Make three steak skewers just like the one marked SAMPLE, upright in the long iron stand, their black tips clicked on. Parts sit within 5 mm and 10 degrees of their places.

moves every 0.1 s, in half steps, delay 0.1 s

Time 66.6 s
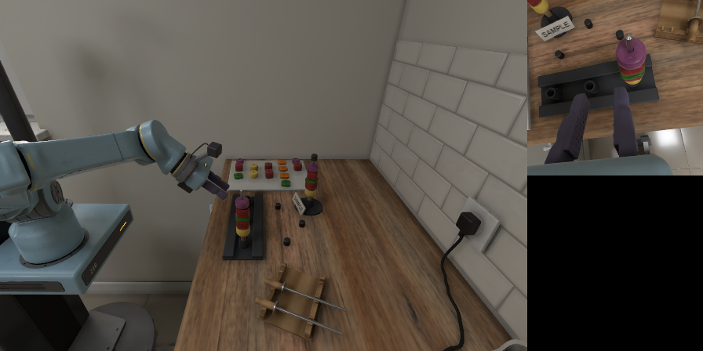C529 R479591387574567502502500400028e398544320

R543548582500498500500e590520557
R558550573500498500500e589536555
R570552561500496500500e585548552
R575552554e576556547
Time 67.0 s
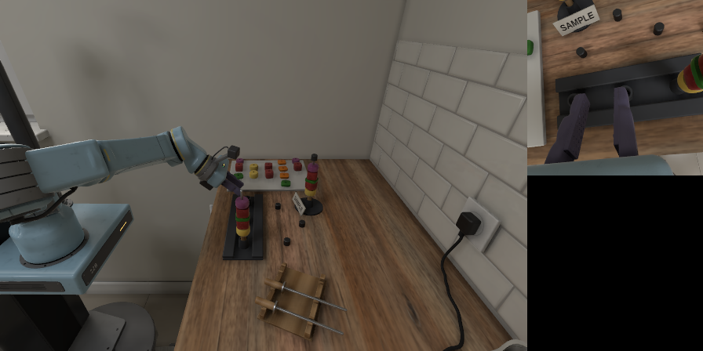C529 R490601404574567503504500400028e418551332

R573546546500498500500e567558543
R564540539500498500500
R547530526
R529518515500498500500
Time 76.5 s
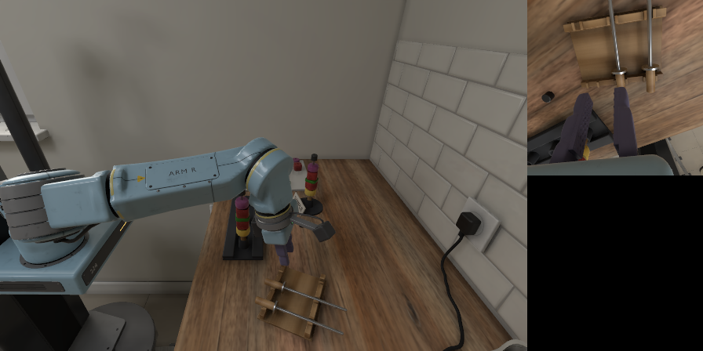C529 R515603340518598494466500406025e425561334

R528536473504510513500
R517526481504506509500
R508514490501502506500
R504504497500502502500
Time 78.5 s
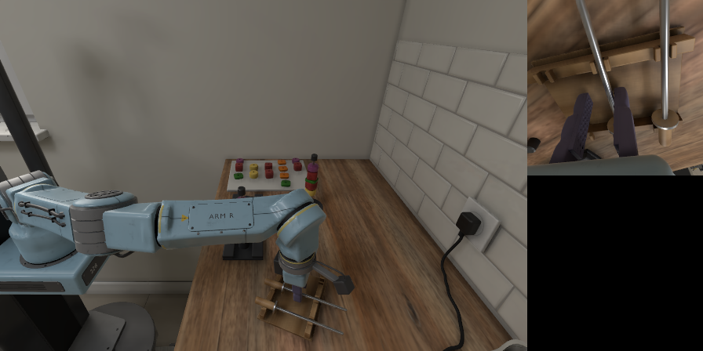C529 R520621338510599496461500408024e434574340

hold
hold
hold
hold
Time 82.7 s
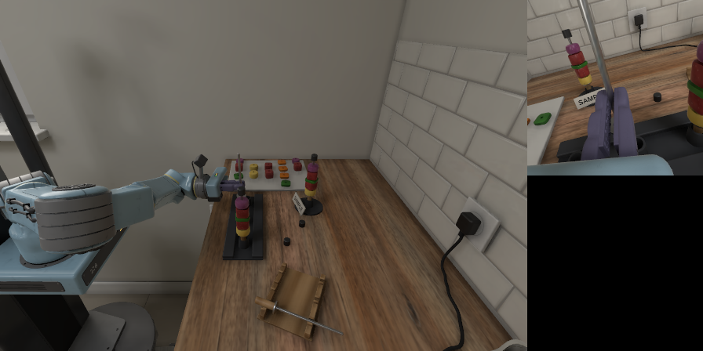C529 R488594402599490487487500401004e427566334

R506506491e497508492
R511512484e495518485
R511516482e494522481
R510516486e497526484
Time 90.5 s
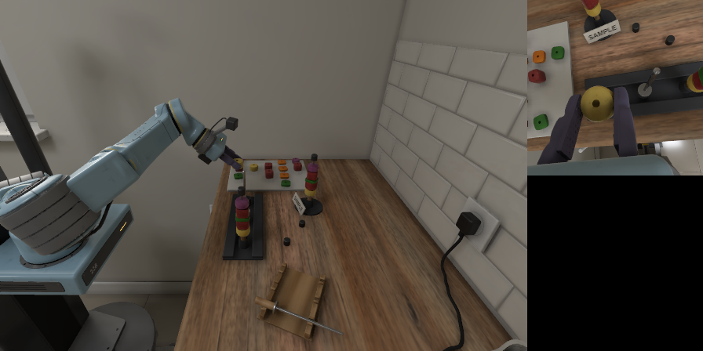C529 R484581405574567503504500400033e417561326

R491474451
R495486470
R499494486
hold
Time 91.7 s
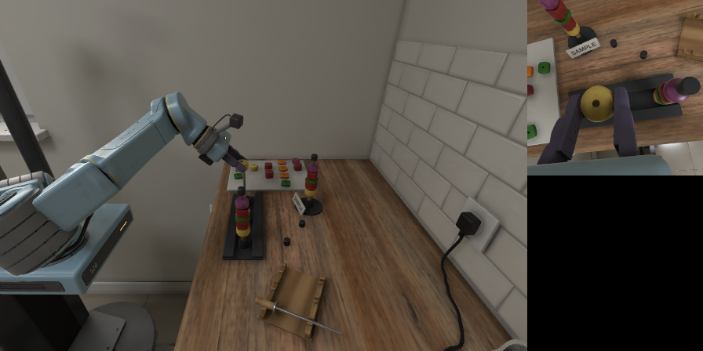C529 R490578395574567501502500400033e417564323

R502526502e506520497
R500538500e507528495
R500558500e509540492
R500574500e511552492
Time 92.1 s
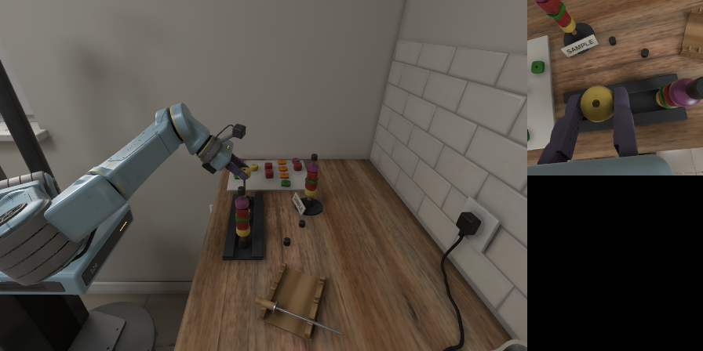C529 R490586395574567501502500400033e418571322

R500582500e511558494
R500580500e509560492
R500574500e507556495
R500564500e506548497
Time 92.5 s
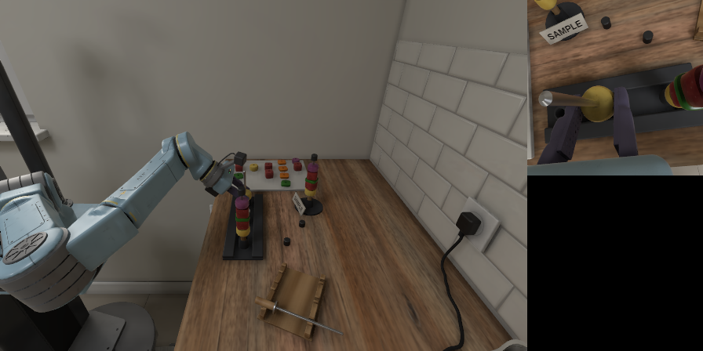C529 R491604395574567501502500400033e420583320

R498544500e504536499
R500526500
R500512500
R500504500
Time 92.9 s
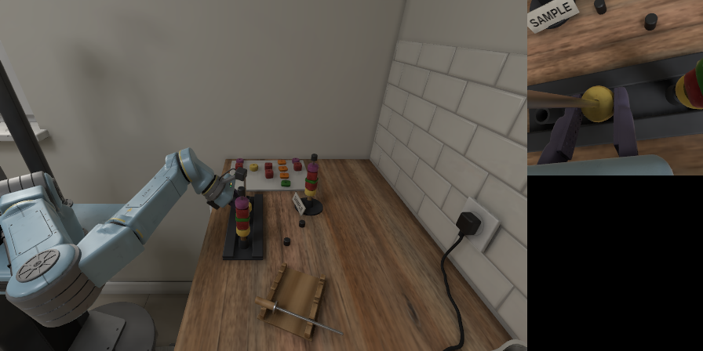C529 R491610395575567502502501400033e420589320

hold
hold
R500504500500500500511
hold
hold
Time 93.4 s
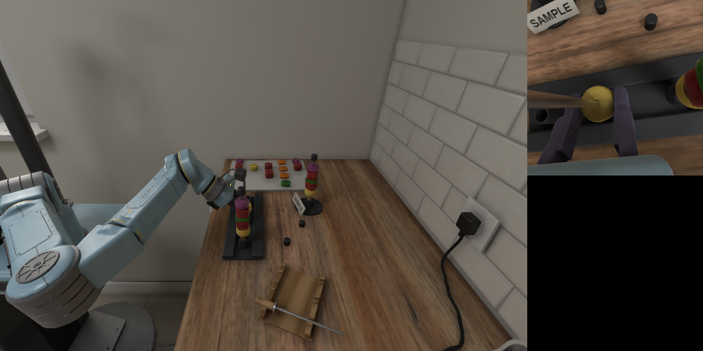C529 R490611395575566502502501400039e420589319

hold
R494496499
R485492495
R470486493
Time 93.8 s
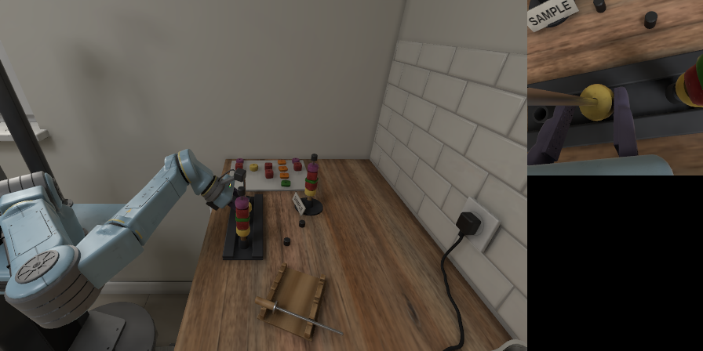C529 R490610395575567502502501400044e420589319

R455480496e482470489
R454480504500500500496e487468496
R468484516e499470506
R490490532500498502500e516474523
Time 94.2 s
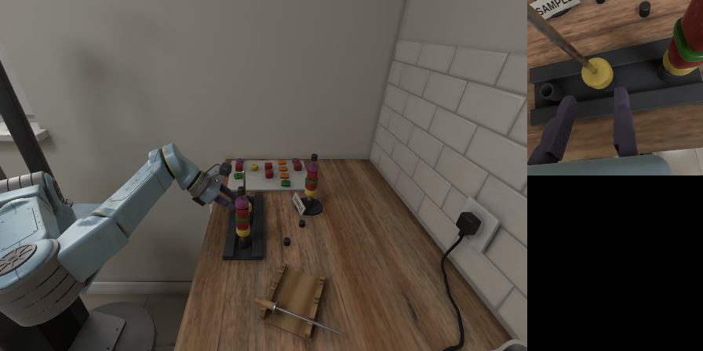C529 R480606396575566502502501400040e417582317

R509496551e536482540
R523502571500496500500e551490556
R532504586500494500500e559496571
R533504594500494500500e559494577
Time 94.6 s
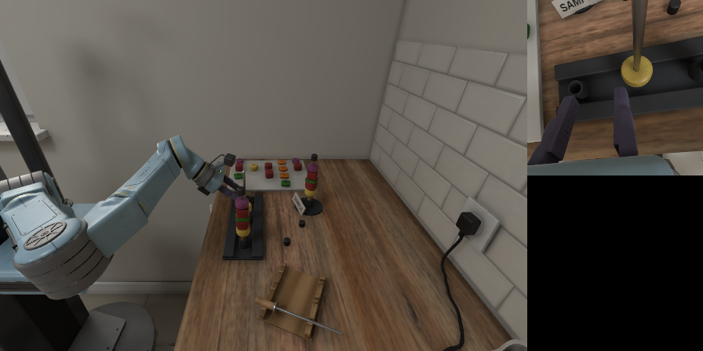C529 R484606410574567504505501400040e427579329

R534504598500494500500e558500583
R533506596500492500500e552504584
R534508598500492500500e548510585
R532508596500494498500e544516586
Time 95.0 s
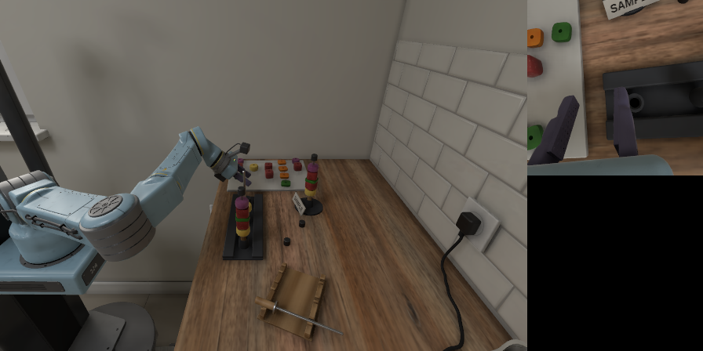C529 R492607432574567507510500400040e439579347

R533508596500494498500e538512585
R533508592500494500500e531512582
R529506582500494500500e526516577
R522504565500494500500e519516560
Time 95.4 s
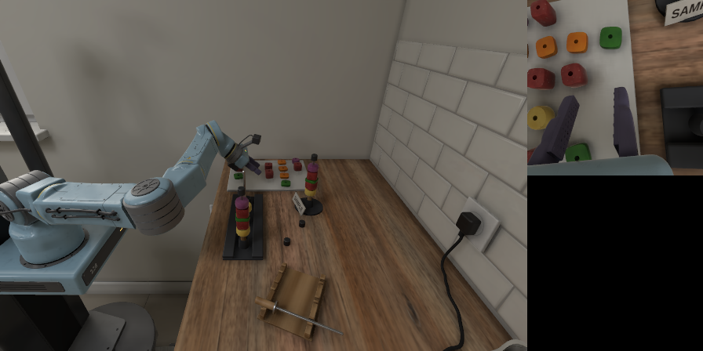C529 R499609451573567510514500401040e446582366

R514504542
R508502523
hold
hold
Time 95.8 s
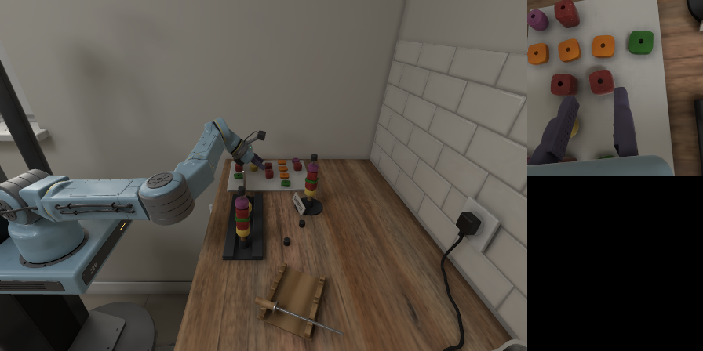C529 R501609458573567511515500401040e448583372

hold
hold
R510504500
R521508502
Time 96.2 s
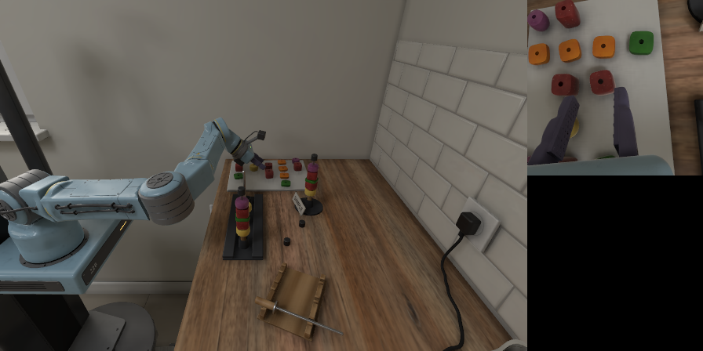C529 R502610458573567511515500401040e448584372

R529518505
R532524506e504526513
R523532506500502500500e504532511
R511536506e503528506
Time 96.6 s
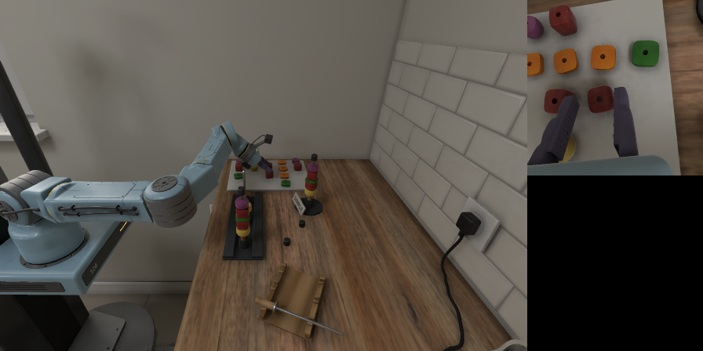C529 R508615459573567511515500401040e449589374

R503530506e503522504
R501522506
R499512504
hold
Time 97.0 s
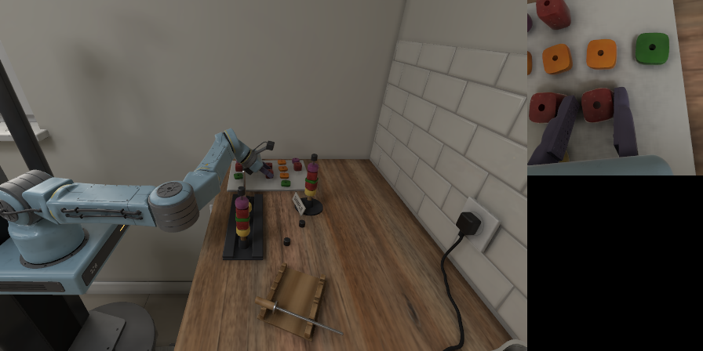C529 R509620460573567511514500401040e450592375

hold
R500500500500500500486
hold
hold
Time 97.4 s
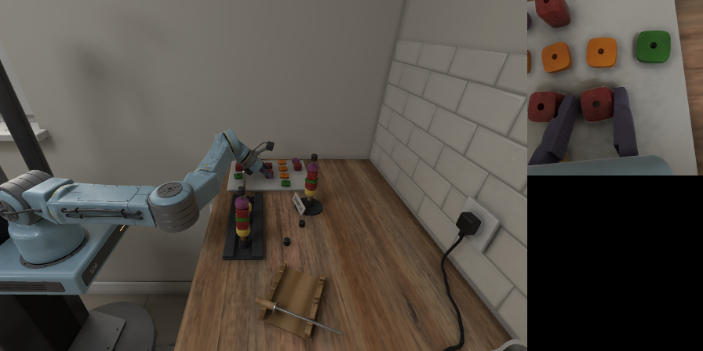C529 R509620460573567511514500401031e450592375

hold
R500500500500500500494
hold
hold
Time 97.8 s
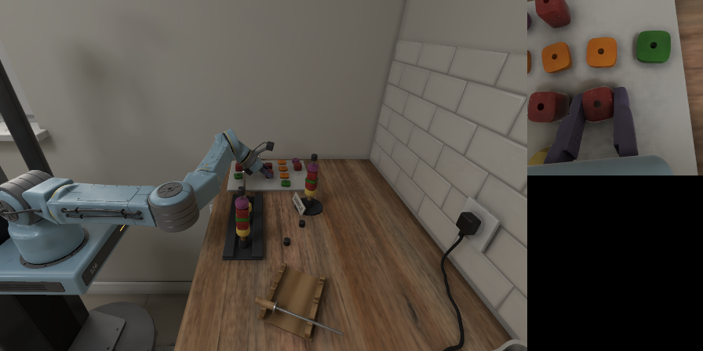C529 R509620460573567511514500401028e450592375

hold
R500486500
R500472500
R499456496e498474498
R497446492e497470496
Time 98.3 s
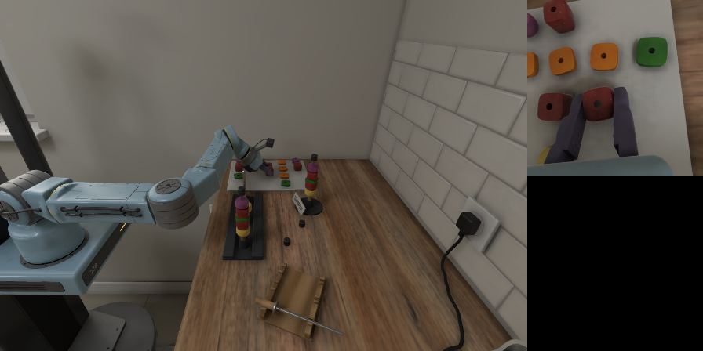C529 R508614460574567511515500401028e449588375

R489446475
R482452456500502500500
R477452437500504500500e482464444
R470444426500506500500e473456432
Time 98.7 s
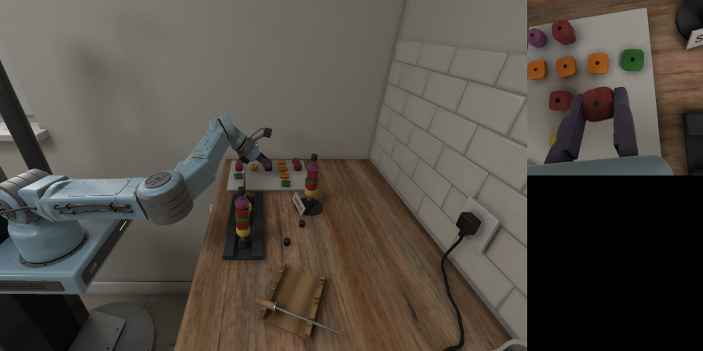C529 R505603451574567510513500401028e447580367

R469442418500506500500e468454426
R469442416500506500500e465454427
R469444416500506502500e459452428
R467442417500506502500e455454429
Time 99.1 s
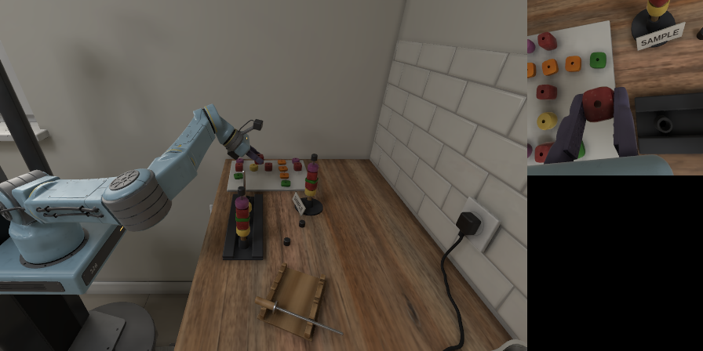C529 R498591433574567507509500400028e438570351

R467444417500504500500e451460432
R466450413500506500500e446466428
R464458411500506500500e445474429
R466466411500506500500e441480429
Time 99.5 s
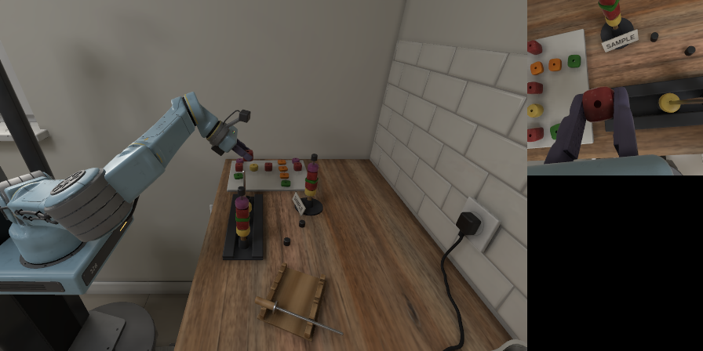C529 R490580414575567504505500400028e427563336

R468476412500506502500e441490433
R469484420500506502500e447498441
R478494443e462504458
R485498464e477506474
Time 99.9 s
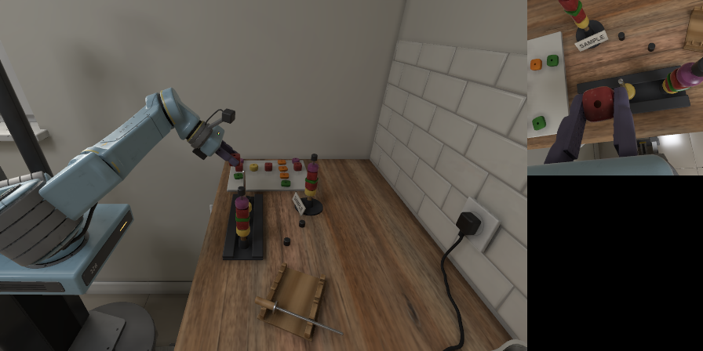C529 R483576398574567502502501400028e415562323

R495500485
hold
hold
hold
R510502500
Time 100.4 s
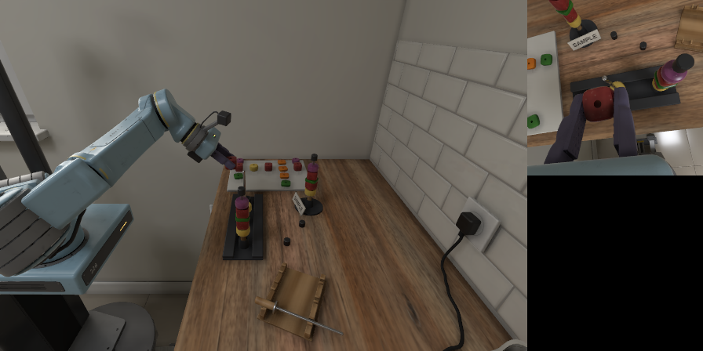C529 R483576396574567502502501400028e414563322

R522502500
R535504500
R536506500e521518513
R524510500e518522507
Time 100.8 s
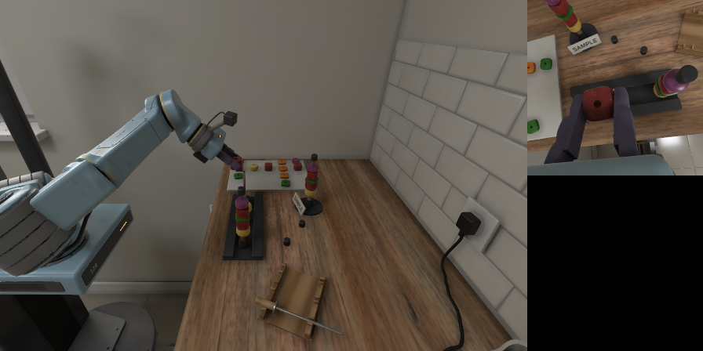C529 R488576396574567501501501400028e418565324

R512514500e511518502
R502520500e504514499
R500528500e504518497
R500544500e505528495
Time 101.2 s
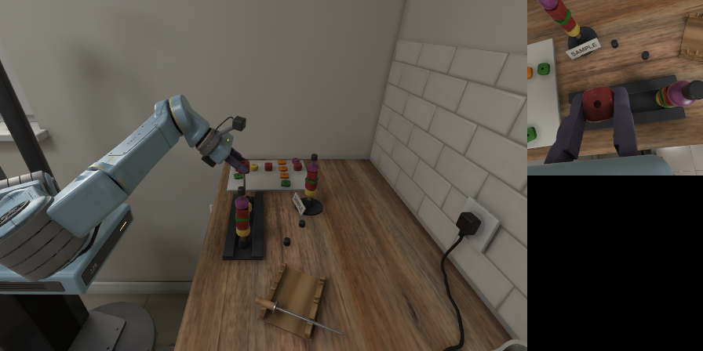C529 R491580396574567502502501400028e419569323

R500560500e506542491
R500570500e509552492
R500572500e509554494
R500566500e508550497
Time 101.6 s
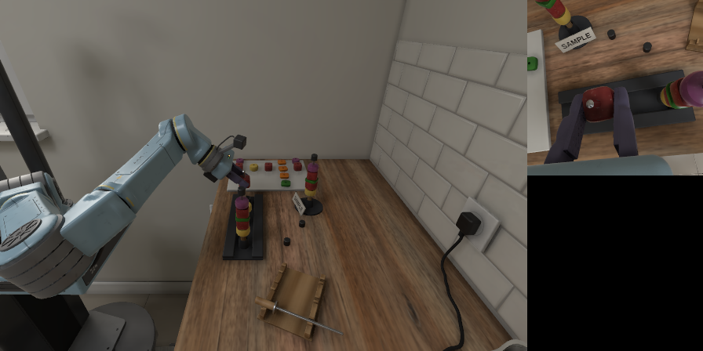C529 R491593396574567502502501400028e421580321

R500556500e506542499
R500538500e501528496
R500524500e502518500
Re500508498
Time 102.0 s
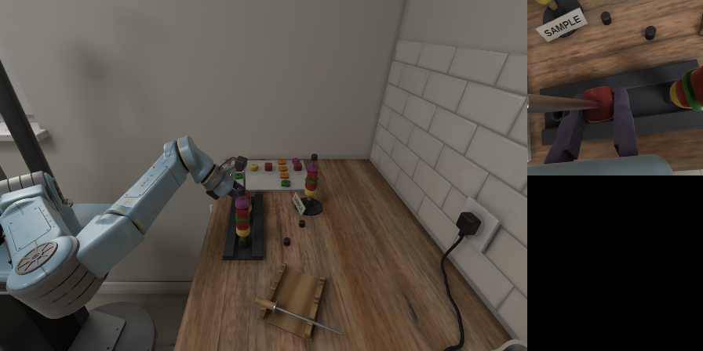C529 R491604396574567502502501400028e421587321

hold
R500502500
hold
R500502500498500500512
hold
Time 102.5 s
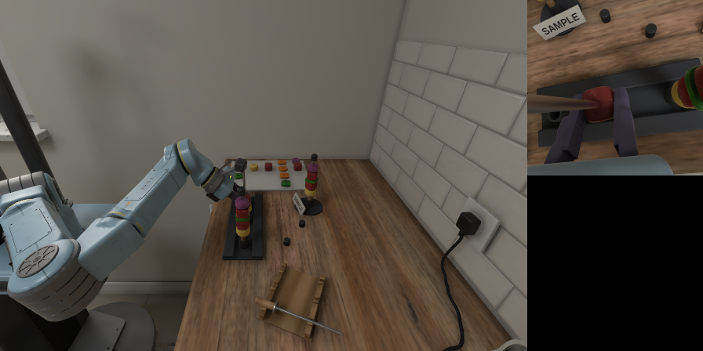C529 R491604396574567502502501400028e421587321

hold
hold
R498500500
R489496496
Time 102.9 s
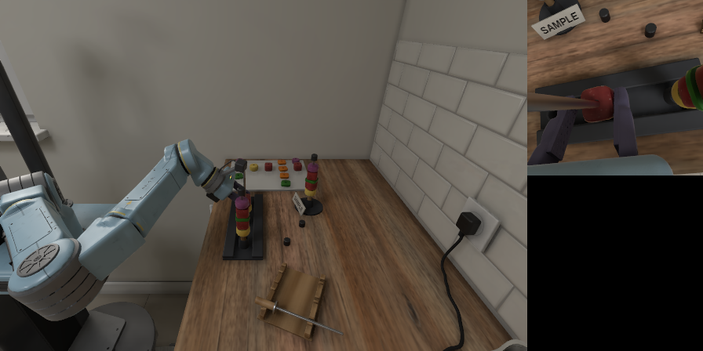C529 R491605396574567501502500400040e421587321

R479492494e488492488
R462484495e483482487
R452478503e482464489
R460482513500502500500e492460499
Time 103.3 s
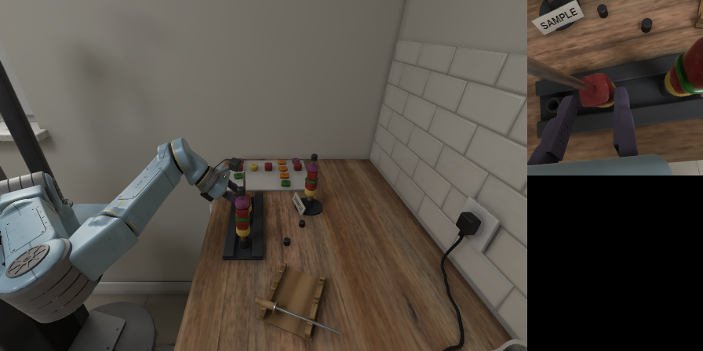C529 R484602395574567501502500400040e418582318

R476492527e507464517
R495502550500504500500e529468539
R508506570500506500500e547468561
R520510586500506500500e557468577
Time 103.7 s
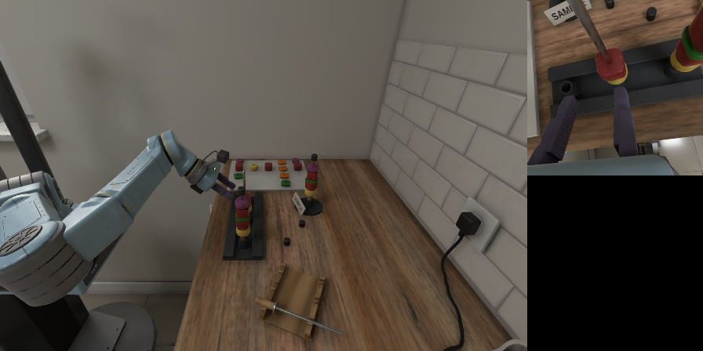C529 R480601403575567499499500400040e424575326

R521512592500506500500e559474589
R525514595500506500500e556478596
R533516594500506500500e552488598
R546514585500508500500e548502595
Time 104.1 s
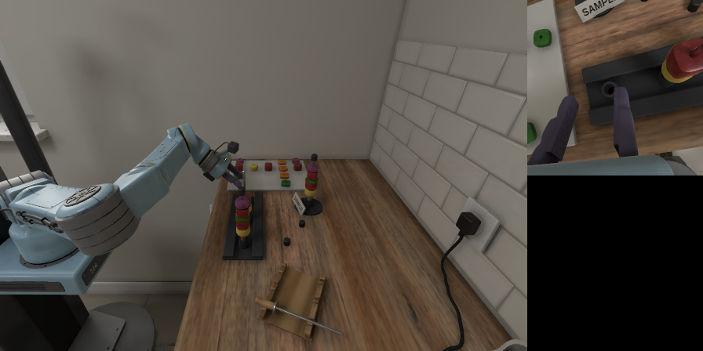C529 R486604423574567496494500400040e436570347

R559516577500508500500e545520590
R571516566500506500500e539532582
R579516555500506500500e532534574
R579516545502506500500e524532565
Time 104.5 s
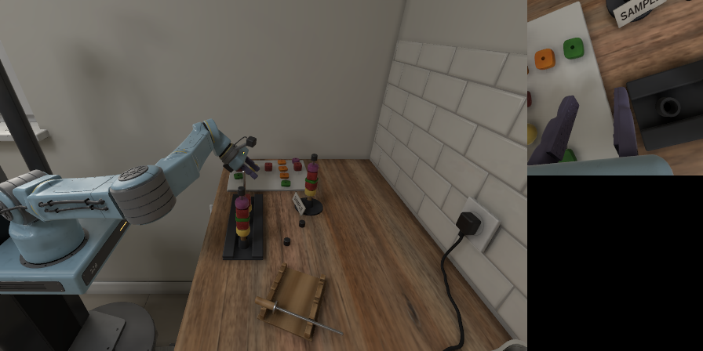C529 R498607438574567492489500401040e443573361

R571512534502506500500e518528556
R551508521e513524540
R531506513e508518523
R513502504500500498500
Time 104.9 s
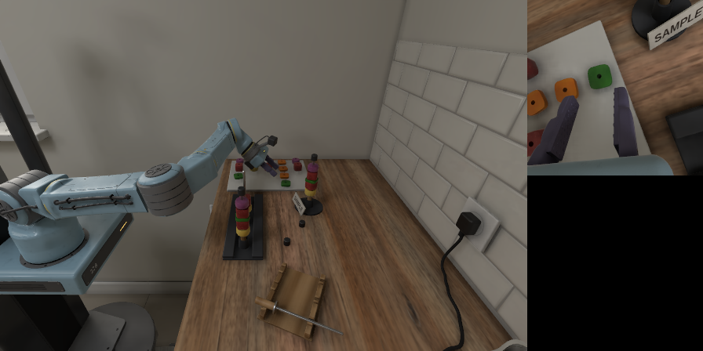C529 R513610446573567489485500401040e448580375

R504500501
hold
hold
R509504496
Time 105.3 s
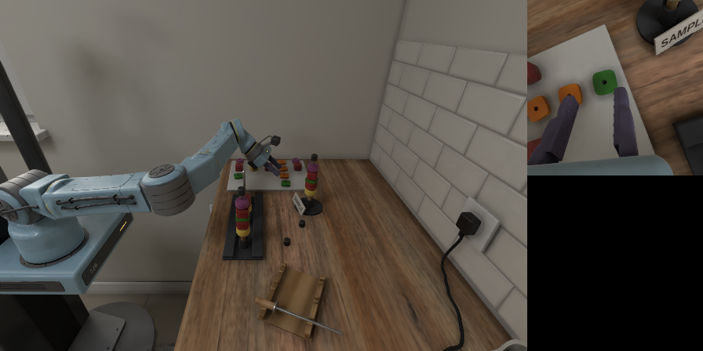C529 R514610446574567489484500401040e448580375

R520508496
R530516495
R533524494
R526532497500498500500e505534503
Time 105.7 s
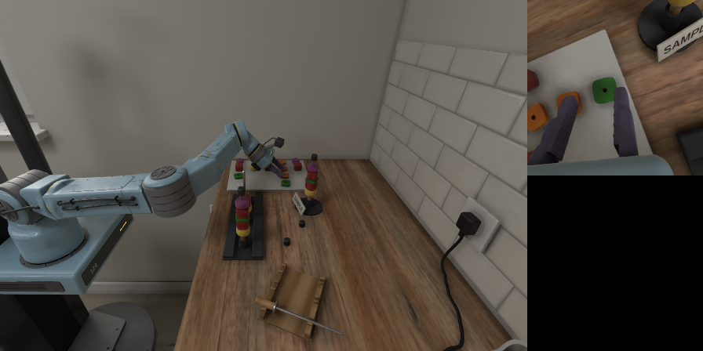C529 R519612446574567489484500401040e449583376

R512538500
R504532501
R502522502
R501512504
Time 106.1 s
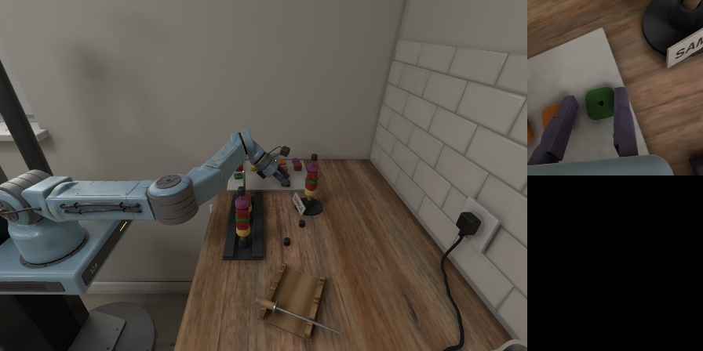C529 R522619446574567489485500401040e450588377

hold
hold
R500500498500500500489
hold
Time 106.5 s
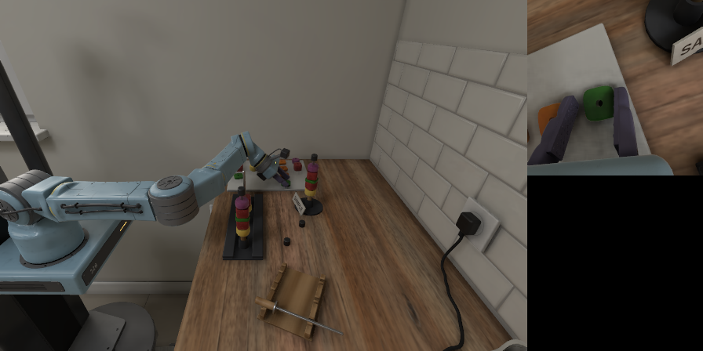C529 R522620446574567489485500401040e450589377

hold
R500500500500500500493
hold
hold
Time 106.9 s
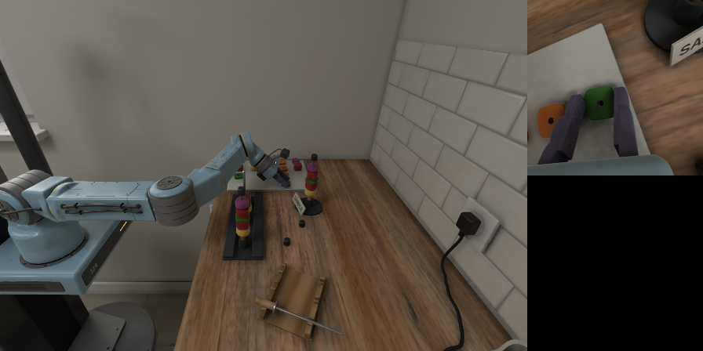C529 R522620446574567489485500401032e450589377

R500488500500500500505
R500472500
R498454498e498476502
R495444495e495470495
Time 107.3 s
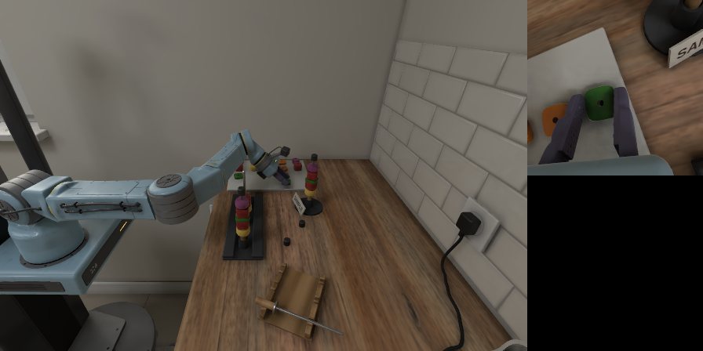C529 R522616446574567489485500401032e449585377

R486444480e493466481
R474448466500498500500e486464458
R463444452500494500500e481462438
R455438443500494500500e473454428
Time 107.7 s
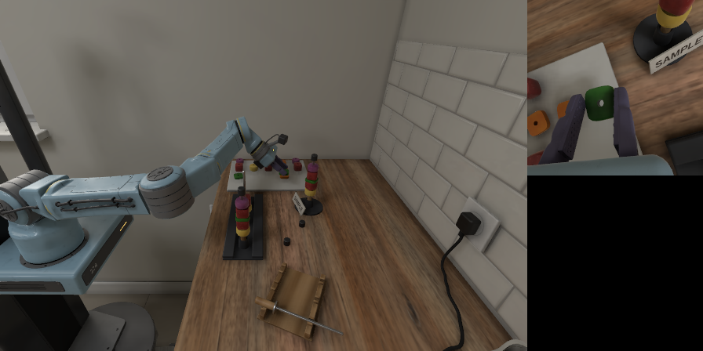C529 R518606442574567490486500401032e447580372

R452434437500496502500e469454428
R452434436500496502500
R452436437500494500500
R452434436500494500500e455456431
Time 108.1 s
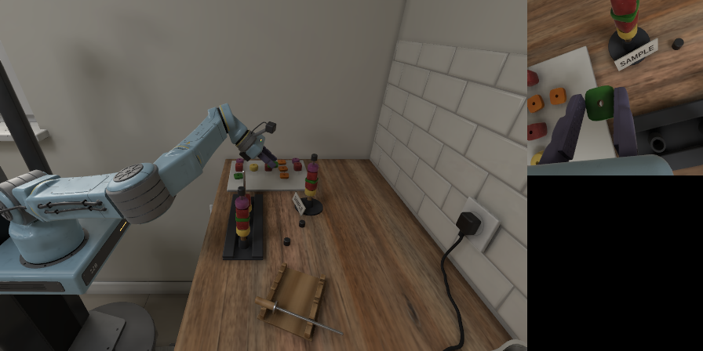C529 R507590427574567494491500400032e438567352

R452438436500494502500e453464433
R449444434500494502500e449470432
R444454427500494500500e444478427
R442472425500494500500e441492421
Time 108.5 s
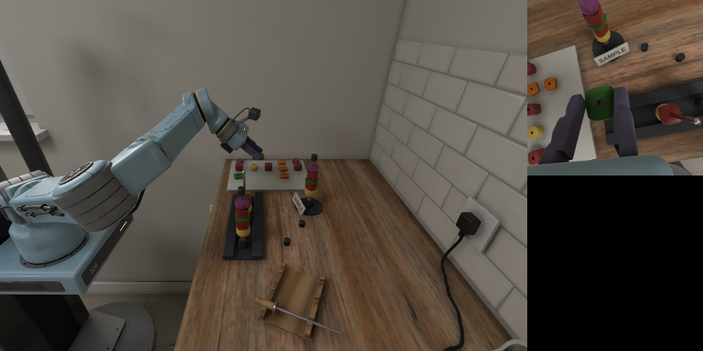C529 R495577412574567497496500400032e427561337

R444490427500494500500e444506425
R452504436500494500500e449518432
R465512453e463518452
R481510471500498502500e479514471
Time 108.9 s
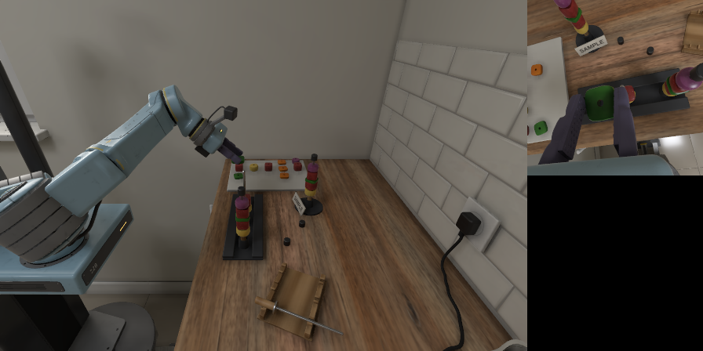C529 R484575398575566501501501400032e416563323

R492506489
R497502496
hold
hold
